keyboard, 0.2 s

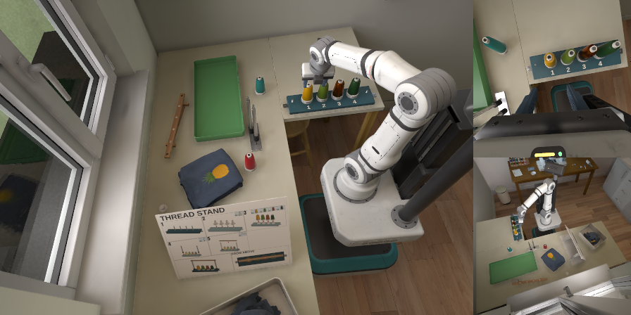R 206 896 853, 0 96 28, 100 0 -3, 59. Base. Camera 1907, -9 85 51, 99 11 0

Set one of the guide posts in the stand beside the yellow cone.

> a32 r10 s16 i1 q8
